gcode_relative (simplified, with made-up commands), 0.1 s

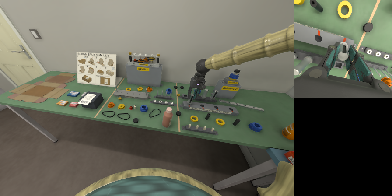R 694 -376 985, 0 0 -100, 24 97 0, 27. Base. Camera 135 -5 1455, 76 -4 -65, -5 -100 0

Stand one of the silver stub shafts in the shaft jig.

G91 G1 X0.1 Y0.0 Z-2.6 A0.0 B0.0 C0.0 S21.4
